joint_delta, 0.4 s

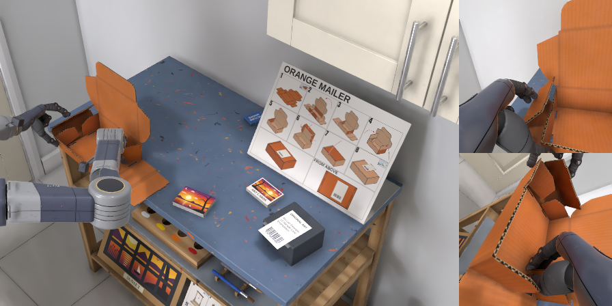R joints 34 78 -103 78 84 -30 -40, 594 -70 801, 41 -7 -91, 23 97 3, 0, tips 16 38 125, 23 53 126, 6 50 123, -10 43 56, -22 42 51. L joints 48 -2 -57 112 -11 -43 46, 534 131 848, 55 -37 -74, -81 -46 -37, 87, tips 15 5 124, 23 -97 125, 7 -97 125, -9 -40 66, -22 -39 60. Torso joints 507. Base. Camera -202 -1172 2039, 56 48 -68, 65 -76 0

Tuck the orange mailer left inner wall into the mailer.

R495491493485502498487500t500518493i498491497m500498499r499500501l501499501 L490543493478510494530499t500498501m500500500r500500500l501500499 B500500500
